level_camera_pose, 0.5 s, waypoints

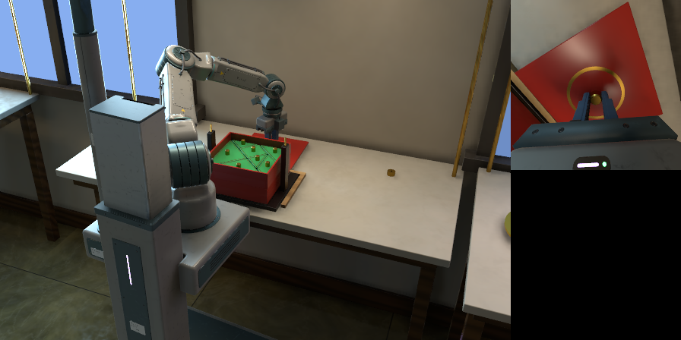R 59 911 1745, 0 100 1, 69 0 72, 21. Base. Camera 939, 0 50 87, 100 0 0
R515728686500600501569500572021 B500500500

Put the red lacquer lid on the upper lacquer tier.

R515716687500600501569499572000
